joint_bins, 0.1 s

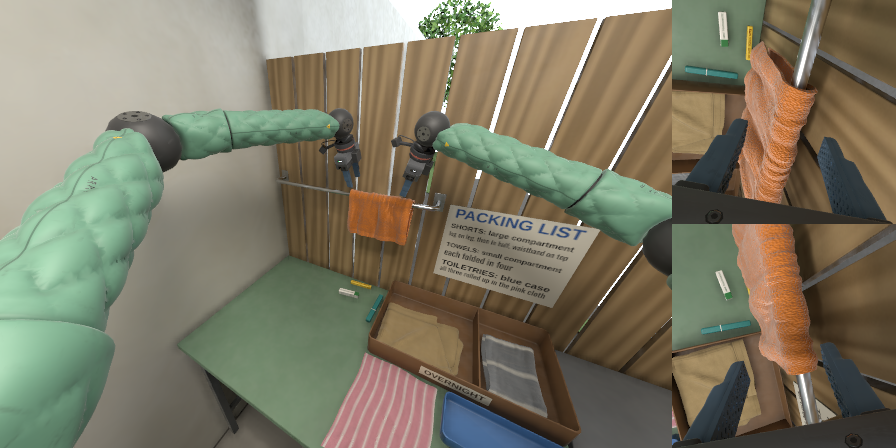R joints 95 28 -76 87 -101 86 -20, 932 -27 577, 38 18 -91, 91 -22 34, 59. L joints 114 33 -107 78 -74 70 -64, 983 166 578, 30 -19 -94, 91 -24 34, 59. Torso joints 830. Base. Camera 158 24 818, 86 22 -46, 25 -97 0

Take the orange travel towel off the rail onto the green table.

128 128 128 128 128 128 128 137 128 128 128 128 128 128 128 136 128 128 128 128
